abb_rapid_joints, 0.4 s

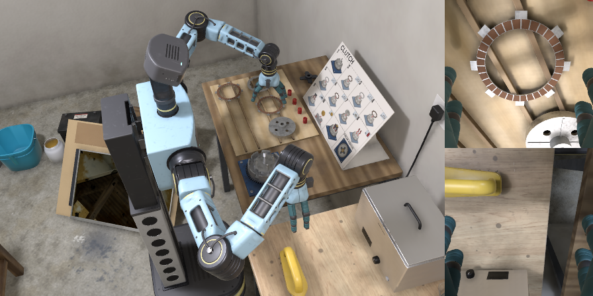R joints -6 93 33 123 -72 110 127, 340 -359 252, 0 0 -100, 0 100 0, 112, tips 19 -66 131, 19 66 131, -19 66 131, -19 -66 131. L joints 111 59 -122 102 -82 74 15, 474 290 74, 0 -1 -100, 91 -42 0, 112, tips 19 66 131, 19 -66 131, -19 -66 131, -19 66 131. Torso joints 702. Base. Camera 70 -996 1335, 9 64 -76, 97 -23 -8
T_ROB_R: MoveAbsJ [-5.8,93.2,32.9,122.9,-71.8,110.4,127.4], vmax, fine, tool0;
T_ROB_R: g_MoveTo 111.7;
T_ROB_R: Set_thumb [18.6,-65.9,131.1];
T_ROB_R: Set_index [18.6,65.8,131.2];
T_ROB_R: Set_middle [-18.6,65.8,131.2];
T_ROB_R: Set_ring [-18.6,-65.8,131.2];
T_ROB_L: MoveAbsJ [110.6,58.8,-121.6,102.4,-81.9,74.1,15.0], vmax, fine, tool0;
T_ROB_L: g_MoveTo 111.7;
T_ROB_L: Set_thumb [18.7,66.0,130.8];
T_ROB_L: Set_index [18.6,-65.5,131.4];
T_ROB_L: Set_middle [-18.6,-66.3,131.3];
T_ROB_L: Set_ring [-18.6,66.1,131.3];
Set_torso [701.7];
Set_base [0.0,0.0,0.0];

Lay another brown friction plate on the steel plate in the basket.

T_ROB_R: Set_thumb [18.6,-65.8,131.2];
T_ROB_R: Set_index [18.6,65.7,131.2];
T_ROB_R: Set_middle [-18.6,65.7,131.2];
T_ROB_R: Set_ring [-18.6,-65.7,131.2];
T_ROB_L: MoveAbsJ [109.7,59.0,-121.5,101.1,-82.6,73.8,13.8], vmax, fine, tool0;
T_ROB_L: Set_index [18.6,-65.6,131.3];
T_ROB_L: Set_middle [-18.6,-66.2,131.4];
T_ROB_L: Set_ring [-18.6,66.0,131.4];
Set_base [0.1,0.0,0.0];
